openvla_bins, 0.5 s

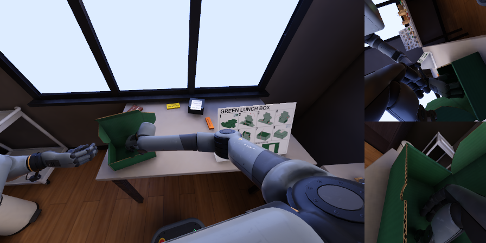R -269 167 715, 0 62 78, -99 -12 10, 26, tips 17 25 124, 25 68 124, 6 68 124, -15 69 121. L -412 122 541, 34 -39 86, -93 -26 25, 33, tips 17 -22 123, 26 -72 125, 6 -72 124, -15 -72 121. Base. Head -14 46. Camera 1428, 0 -70 -72

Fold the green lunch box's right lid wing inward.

132 88 88 139 118 127 85 126 125 128 128 130 128 128 130 128 128 129 128 135 132 128 82 103 81 88 128 128 128 128 128 128 128 128 128 128 128 128 128 128 128 128 128
